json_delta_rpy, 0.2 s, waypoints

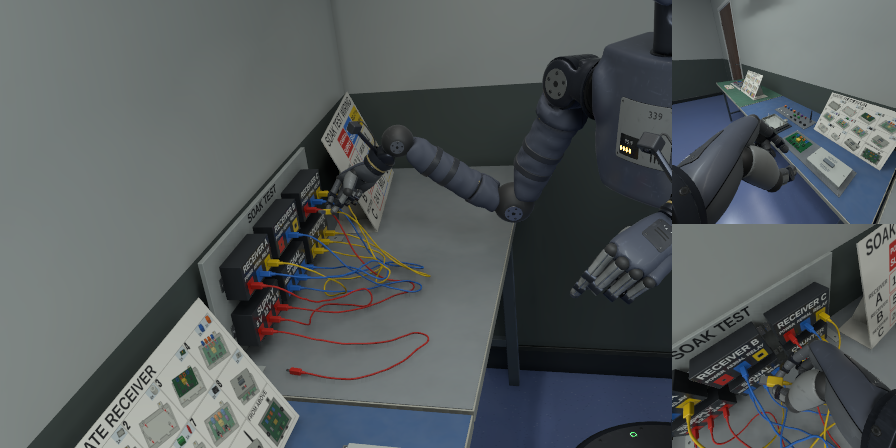R 504 -564 205, 74 16 -65, -2 -97 -25, 2, tips 16 34 124, 20 58 125, 7 45 63, -10 43 56, -22 42 51. L 533 277 385, 41 -52 -75, -89 -40 -21, 11, tips 15 -28 124, 15 -65 126, 6 -43 74, -10 -40 66, -22 -39 59. Base. Camera 1181 953 953, -37 -82 -43, -87 47 -15

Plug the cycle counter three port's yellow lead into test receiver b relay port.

{"right": {"position": {"x": 6.2, "y": -1.1, "z": -4.0}, "rotation": {"roll": -2.0, "pitch": 2.7, "yaw": -7.0}, "grip": 0.00, "thumb": {"thumb_x": 5.0, "thumb_y": 22.0, "thumb_z": -9.0}, "index": {"index_x": 0.3, "index_y": -22.3, "index_z": -10.4}, "middle": {"middle_x": 0.0, "middle_y": 0.2, "middle_z": 0.6}, "ring": {"ring_x": -0.3, "ring_y": -0.5, "ring_z": -0.3}, "little": {"little_x": 0.4, "little_y": 0.0, "little_z": -0.1}}, "left": {"position": {"x": 0.8, "y": 0.9, "z": -0.9}, "rotation": {"roll": -0.1, "pitch": -0.1, "yaw": 0.5}, "thumb": {"thumb_x": 0.3, "thumb_y": 0.4, "thumb_z": 0.0}, "index": {"index_x": -0.1, "index_y": 0.3, "index_z": 0.0}, "middle": {"middle_x": -0.1, "middle_y": -0.1, "middle_z": 0.2}, "ring": {"ring_x": 0.0, "ring_y": -0.9, "ring_z": -1.0}, "little": {"little_x": 0.1, "little_y": 0.0, "little_z": 0.1}}, "base": {"forward": 0.0, "left": -0.1, "turn_left": 0.0}}
